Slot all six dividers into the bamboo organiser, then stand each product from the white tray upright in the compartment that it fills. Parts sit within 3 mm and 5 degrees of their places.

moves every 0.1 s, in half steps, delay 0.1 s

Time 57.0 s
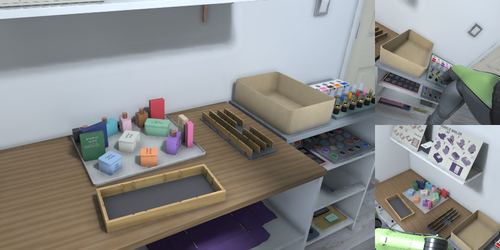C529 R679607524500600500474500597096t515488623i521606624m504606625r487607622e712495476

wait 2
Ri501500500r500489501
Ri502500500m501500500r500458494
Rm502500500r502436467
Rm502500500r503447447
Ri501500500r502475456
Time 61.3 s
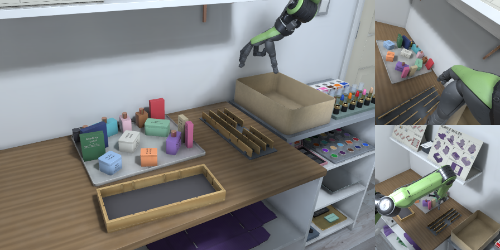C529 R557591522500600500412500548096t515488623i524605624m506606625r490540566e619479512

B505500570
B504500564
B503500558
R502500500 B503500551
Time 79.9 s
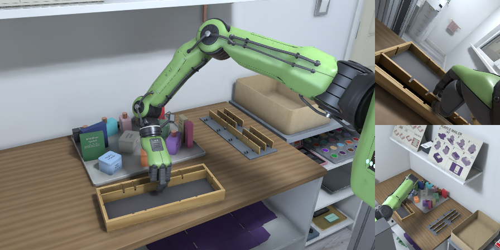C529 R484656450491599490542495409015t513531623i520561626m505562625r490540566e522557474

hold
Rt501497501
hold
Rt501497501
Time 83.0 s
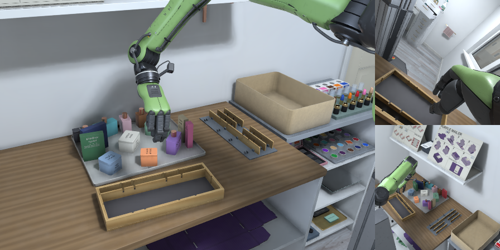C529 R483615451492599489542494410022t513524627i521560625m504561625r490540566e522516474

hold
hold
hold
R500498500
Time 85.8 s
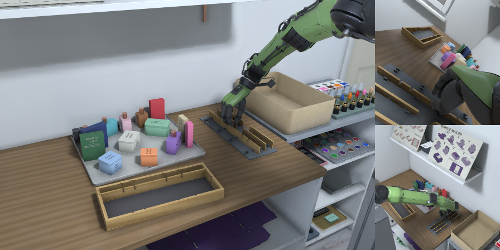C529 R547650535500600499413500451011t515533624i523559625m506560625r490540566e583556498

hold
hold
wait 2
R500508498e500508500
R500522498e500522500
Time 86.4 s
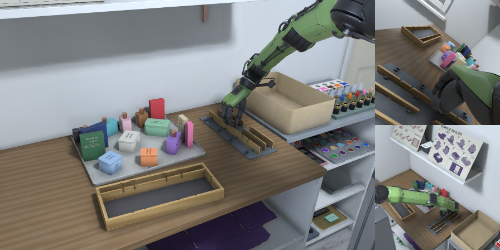C529 R547650536500600500413500451011t515533624i523559625m506560625r490540566e583556498

R500532500e500534500
R500530502e498532500
R500516502e498520500
R500504500
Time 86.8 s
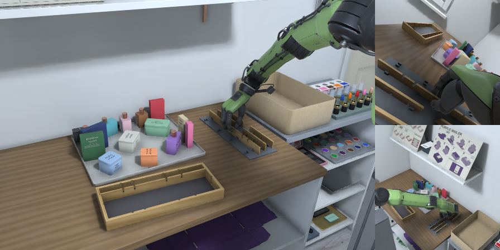C529 R547656536500600500413500451011t515533624i523559625m506560625r490540566e583562498

hold
hold
hold
Rt500503500i498497500m499497500
Rt500506500i498493499m498495500
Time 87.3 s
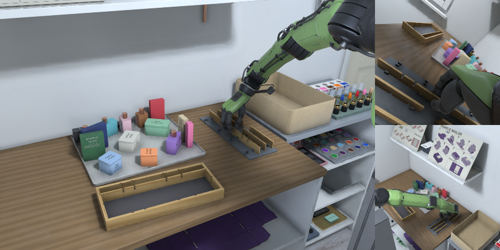C529 R547656535500600500413500451011t515533624i523559625m506560625r490540566e583562498

hold
Ri499497500m499497500
Rt500503500i499499501
Rt500504499i499497500
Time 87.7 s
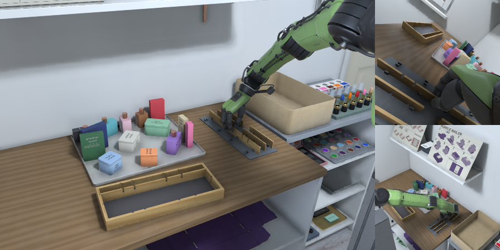C529 R547656535500600500413500451002t515538625i521554625m504555625r490540566e583562498

Rt500505499m500499500
Rt500506498i500496499m500498500
Rm500497500
Rt499507498m501496500
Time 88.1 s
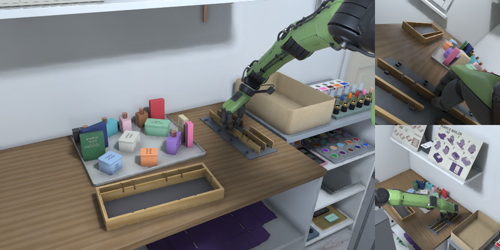C529 R547656535500600500413500451001t515539625i521554626m504555626r490540566e583562498

hold
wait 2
R500492500e500492500
R500478500e500478500
R500462498e500464500
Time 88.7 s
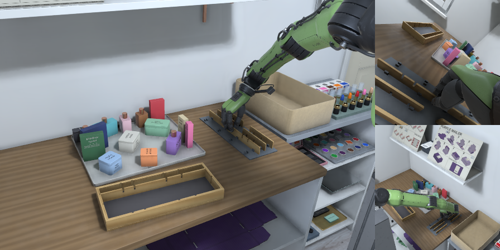C529 R547656536500600500413500451000t515539625i521554626m505554627r490540566e583562498

R502450498e498454500
R502440498e496450501
R500440498e496450503
R500450498e498452500
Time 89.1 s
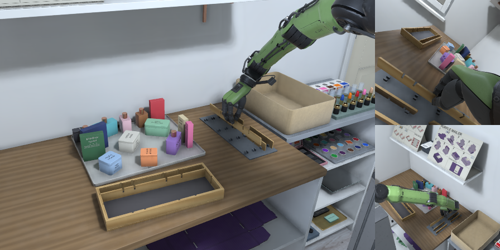C529 R547646536500600500413500451000t515539625i521554626m505554627r490540566e583553498

R501452496e500454500
R501452496e500454500
R502452498e500454500
R502454498e500456500
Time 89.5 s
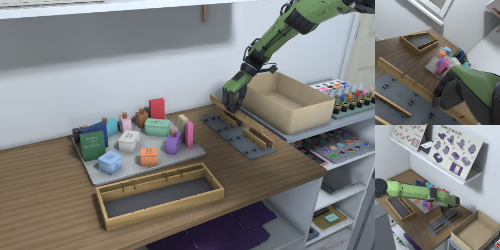C529 R547635536500600499413500451000t515539625i521554626m505554627r490540566e583542498

R501460496e502456500
R501470496e502466500
hold
hold
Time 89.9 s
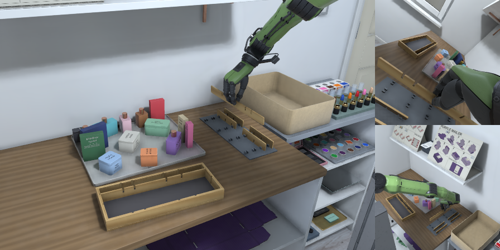C529 R547627535500600500413500451000t515539625i521554626m505554627r490540566e583533498

hold
hold
R498498500
B501500500
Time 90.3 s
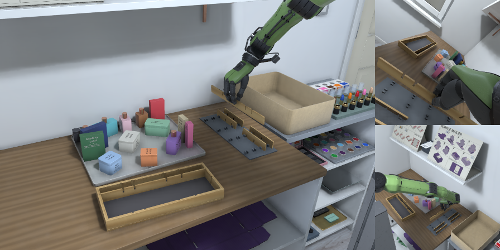C529 R547627535500600500413500451000t515539625i521554626m505554627r490540566e583533498

B508500502
B521500504
B536500507
B548500509
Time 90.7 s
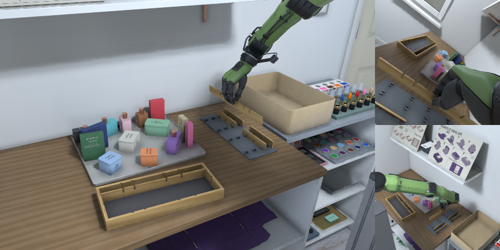C529 R544627534500600500413500451000t515539625i521554626m505554627r490540566e579533496

B556501511
B560501511
B558501509
B552500507
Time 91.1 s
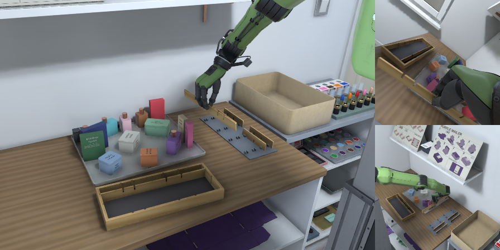C529 R518627521500600500414500448000t515539625i521554626m505554627r490540566e556533485

B542500507
B529500506
B514500504
hold
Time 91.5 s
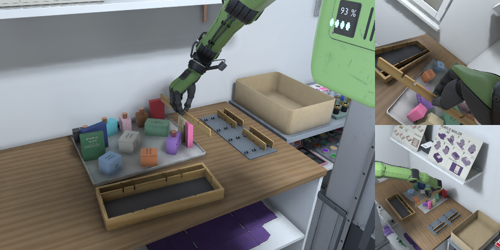C529 R498627511501600500415501447000t515539625i521554626m505554627r490540566e538533476

hold
hold
hold
hold
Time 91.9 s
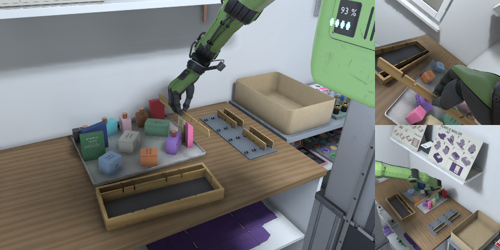C529 R499627511500600500416500446000t515539625i521554626m505554627r490540566e537533475

hold
hold
hold
R489494484497494496500
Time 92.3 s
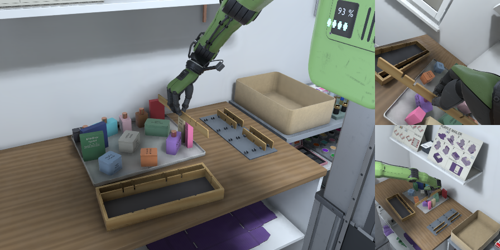C529 R498627510500600500416500446000t515539625i521554626m505554627r490540566e537533475

R469490465495490493500
R439496449496494489500
R418504437499504486500
R407514433505516485500
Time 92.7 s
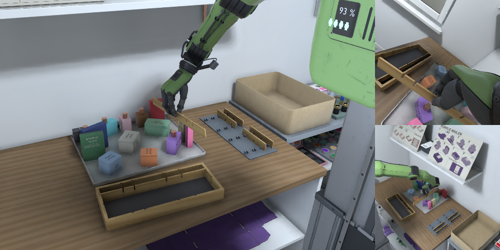C529 R492626504505600498418503443000t515539625i521554626m505554627r490540566e533528477

R412520434510526488500
R422524436513534491500
R437522437514536497500
R450518441512538500500
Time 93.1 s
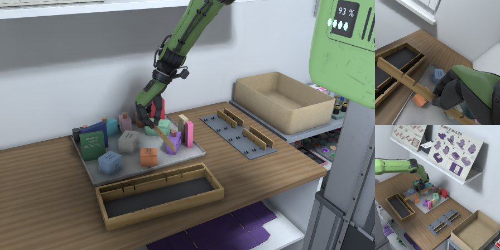C529 R474630490514599502410514458000t515539625i521554626m505554627r490540566e523521477

R460514443511540504500
R471512445511542506500
R483506446512542508500
R494500448512542508500
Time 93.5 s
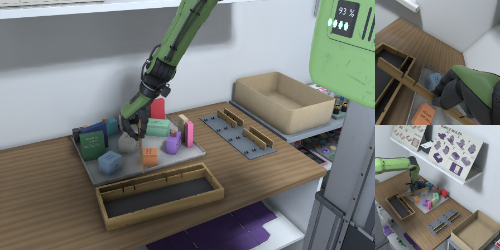C529 R466633477514599506402515487000t515539625i521554626m505554627r490540566e519519476

R503494451510544510500
R511490451509544513500
R519486453509546513500
R530480457509546513500
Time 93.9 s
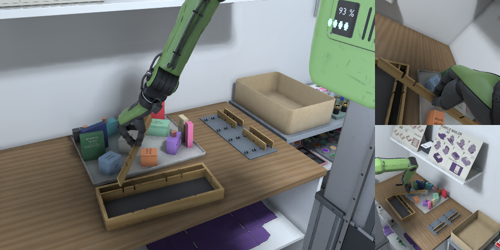C529 R466632466510599509402508519000t515539625i521554626m505554627r490540566e520520476

R537476458507548513500
R543470459507550513500
R551468459507550513500
R555466459504552511500
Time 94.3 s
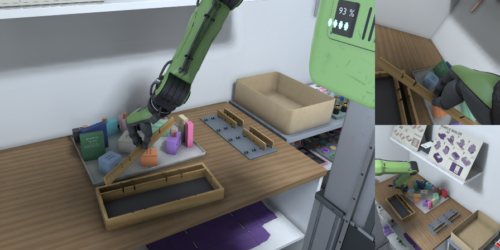C529 R473627457504599511415497553000t515539625i521554626m505554627r490540566e526526476

R557468456502554510500
R546476454500554510500
R532484455496548509500
R515494462495536505500
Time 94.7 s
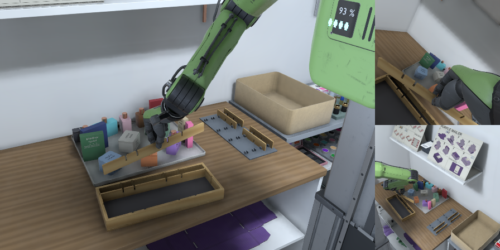C529 R484621448500599512442491581000t515539625i521554626m505554627r490540566e538538473

R502500471494524503500
R499502484496512503500
hold
R500500500500500500500
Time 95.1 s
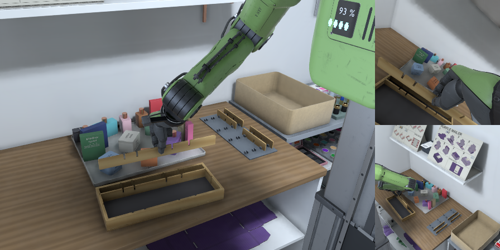C529 R486620442499600508459492591000t515539625i521554626m505554627r490540566e542548467

hold
R500502500
R500508500e500510498
R500522500e500524498
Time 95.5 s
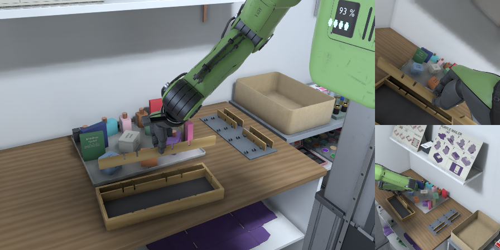C529 R486620442499600508459492591000t515539625i521554626m505554627r490540566e542549467

R500536498e500540498
R500550498e501550496
R500558498e505554495
R500554500e503552495
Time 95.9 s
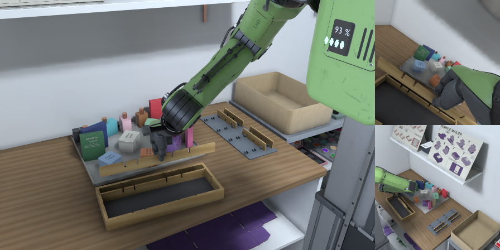C529 R485628442499600508459492591000t515539625i521554626m505554627r490540566e543556467

R502548500e502548498
R502546500e502548498
R502546498e502548498
R502546498e500548498
